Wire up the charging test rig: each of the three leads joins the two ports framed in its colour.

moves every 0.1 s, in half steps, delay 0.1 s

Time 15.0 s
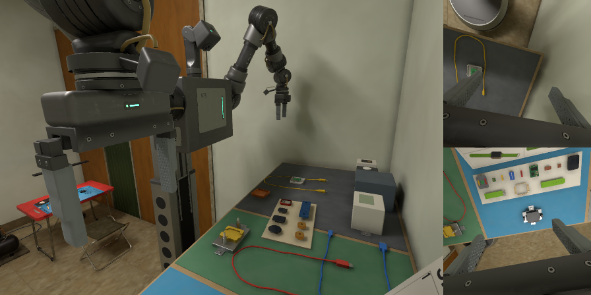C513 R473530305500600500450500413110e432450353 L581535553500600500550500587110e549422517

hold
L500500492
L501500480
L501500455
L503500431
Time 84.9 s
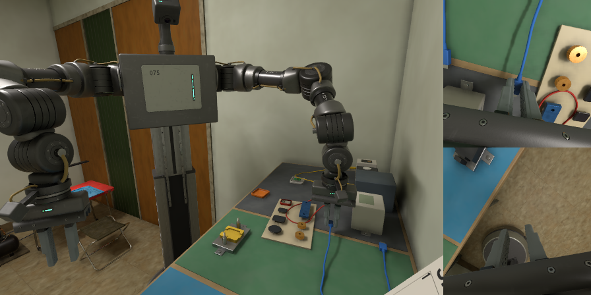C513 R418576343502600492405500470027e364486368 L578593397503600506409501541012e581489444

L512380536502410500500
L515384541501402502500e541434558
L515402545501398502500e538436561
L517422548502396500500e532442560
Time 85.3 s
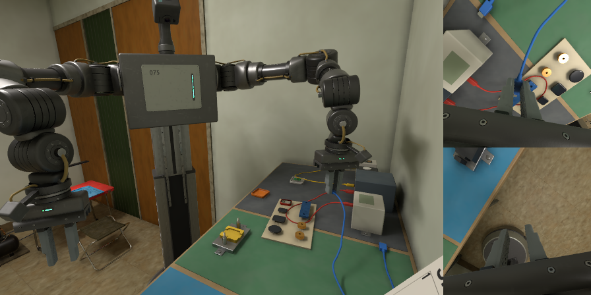C513 R418576343503600492405500470027e364485368 L581569405498600506403499476012e590476456

L518444552502396500500e531466564
L522456553500394500500e530470567
L523476557502396500500e530480571
L524486560502396500500
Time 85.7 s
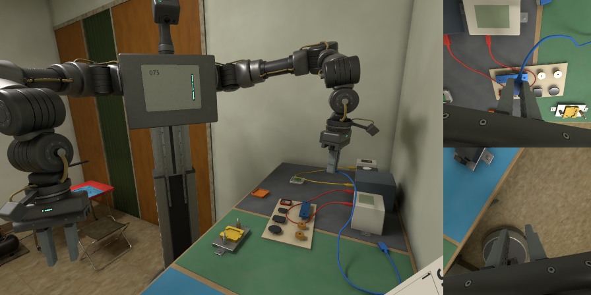C513 R418576343503600492405500470027e364485368 L585560415494600504444500417012e596469469

L526494560502394500500
L526496560500394500500
L528502563500396500500
L530506563500398500500e518512583
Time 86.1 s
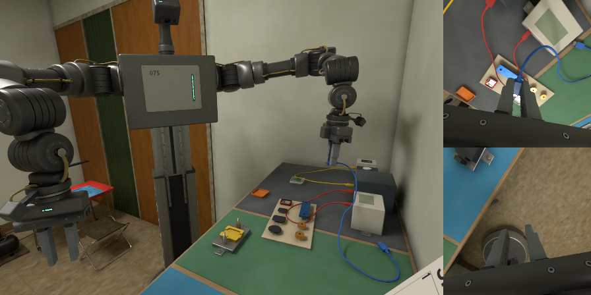C513 R418576343502600492405500470027e364486368 L590560428493600499514500401012e602473486

L533510566500396500500
L533512566500396500500
L536520569502398500500
L538524571502398500500
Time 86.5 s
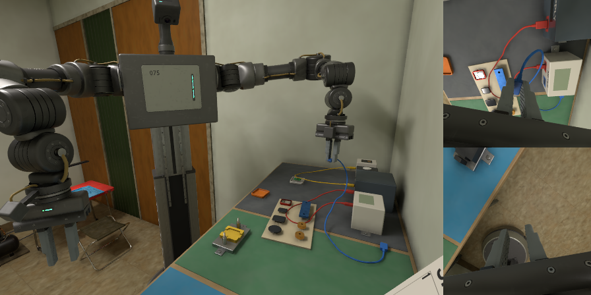C513 R418576343503600492405500470027e364486368 L597562441495600494576500435012e604476503

L541528574500396500500
L543530577500396500500
L547534582500396500500
L552538587500398500500
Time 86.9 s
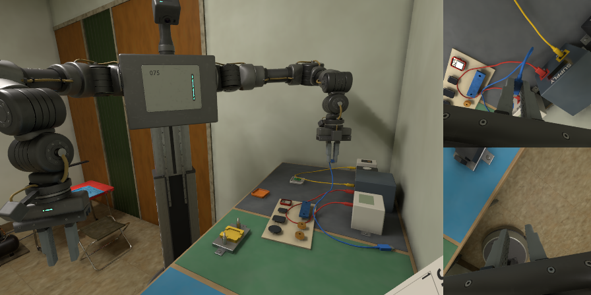C513 R418576343502600492405500470027e364486368 L605568455499600493600500494012e604480515

L559544595500402500500
L565548603500408500500
L571552604500420498500
L575554605500430498500
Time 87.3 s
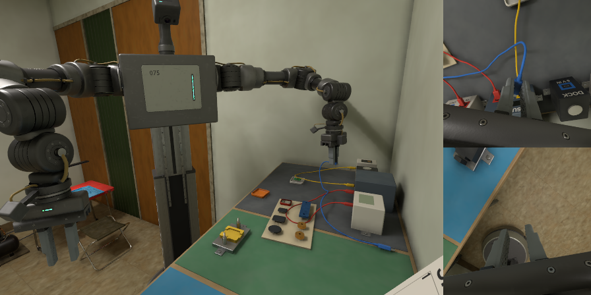C513 R418576343502600492405500470027e364486368 L619579477504600494578500563012e600485534

L573556588500446500500
L572562566500458500500
L565562529500474498500
L557558496500488498500
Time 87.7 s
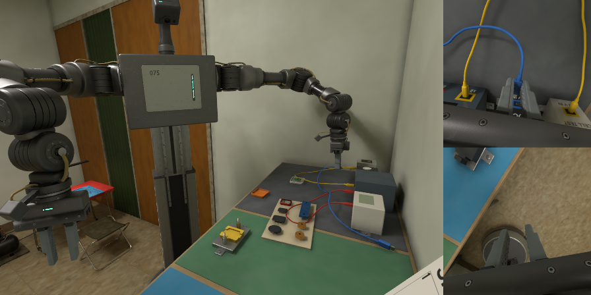C513 R418576343502600492405500470027e364486368 L633591491505600496554500584012e600486534

L545544476
L535526476500500500500
L522508485
hold
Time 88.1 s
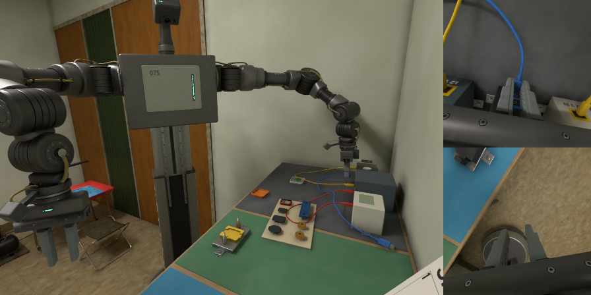C513 R418576342502600492405500470027e364486368 L641597487505600496553500585012e602488525

L500498498
L498500500
hold
hold
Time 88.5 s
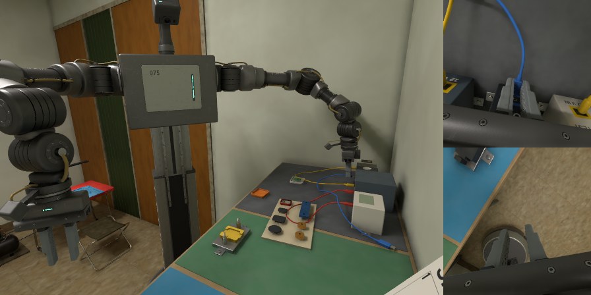C513 R418576343502600492405500470027e364486368 L641597487506600496553500585012e603488523

hold
L504498499
L509498498
L512498495
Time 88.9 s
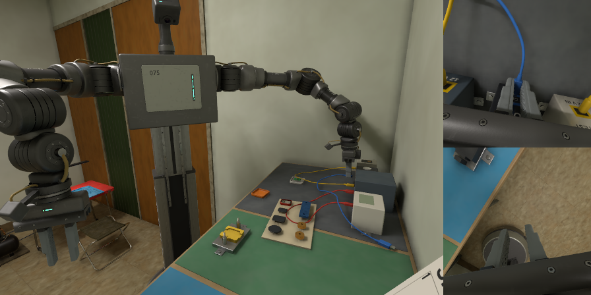C513 R418576343502600492405500470027e364486368 L642597487506600496553500585012e603488523

L512500495500500498500
L513502491
L515502489499500498500
L520502486497500497500
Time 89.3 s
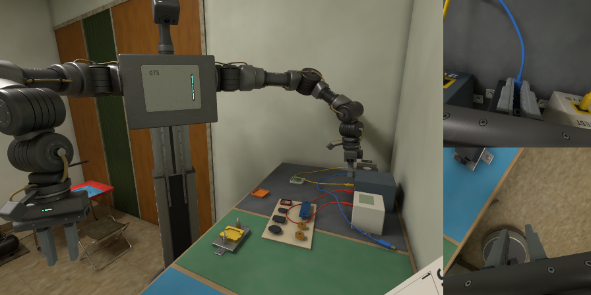C513 R417576343503600492405500470027e364486368 L644597486506600497553500585012e603489520

L522502485495500495500
L520502486
hold
hold
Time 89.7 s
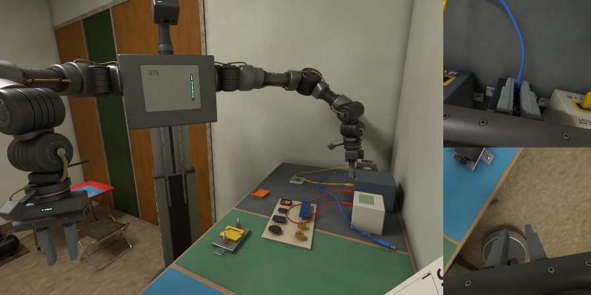C513 R417576343503600492405500470027e364486368 L644597486506600496553500585012e603489519

hold
L520502486
L522502485
L523502483498500493500
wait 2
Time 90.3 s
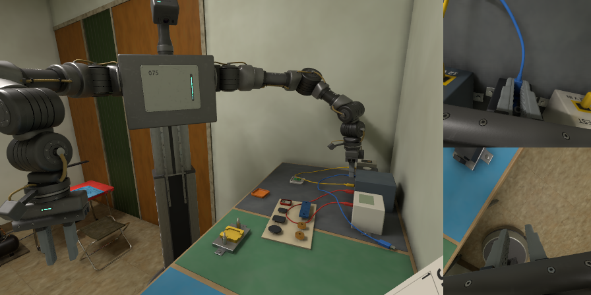C513 R417576343503600492405500470027e364486368 L644597486506600497553500585012e603490519

L511502490497500497500
L503502497498500500500
L499502498
L499500498498500500515
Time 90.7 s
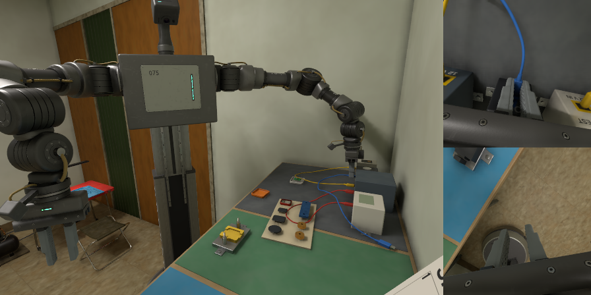C513 R418576343503600492405500470027e363486368 L644597486506600497553500585012e603489520

hold
hold
L499500496500502500500
hold
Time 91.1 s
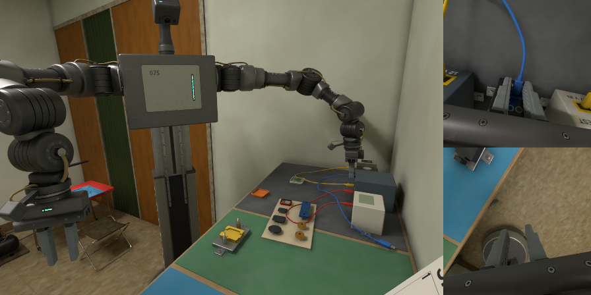C513 R418576343502600492405500470027e363486368 L644597485506600496553500585027e603489520

hold
L500498502
L500484502
L496466501500500500503
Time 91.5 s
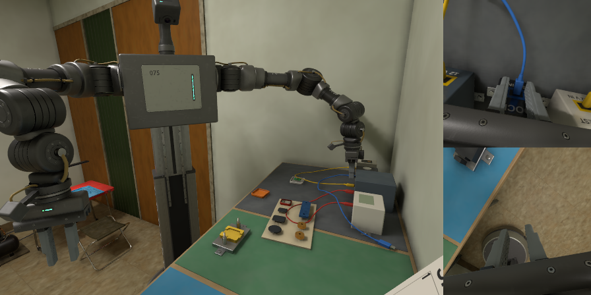C513 R418576343502600492405500470027e364486368 L644597486506600496553500585027e603489521

L474446506
L445438507500502500500
L417454479500506500500
L399478442500508500500
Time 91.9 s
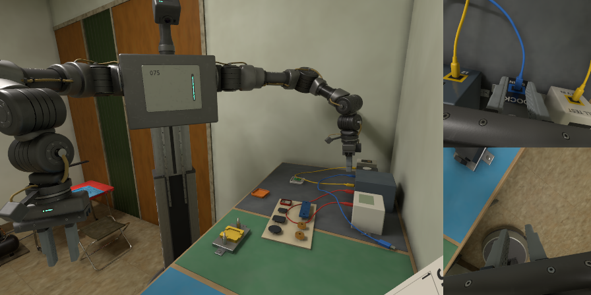C513 R418576342502600492405500470027e364486368 L639588486506600496554500584030e601486529

L397494408501510502500
L409500395501512502500
Re500500498 L418500383500512502500e517496407
L424500384500512500500e516492395
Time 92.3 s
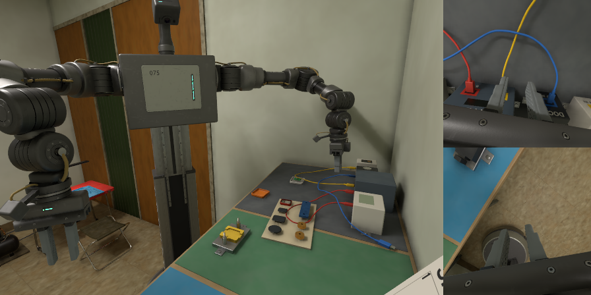C513 R418576343502600492405500470027e364486368 L618585468506600496560500580030e603485520

L426496383500512500500
L428498383500512500500
L431498382500510502500
L432500378500510502500
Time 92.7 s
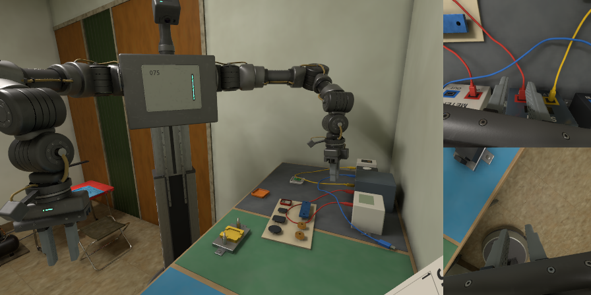C513 R418576343502600492405500470027e364486368 L603584444506600496566500575030e604485496

L434498378500512500500e477500370
L434498376500512500500e467498368
L445496375499512498500
L460498372499514496500
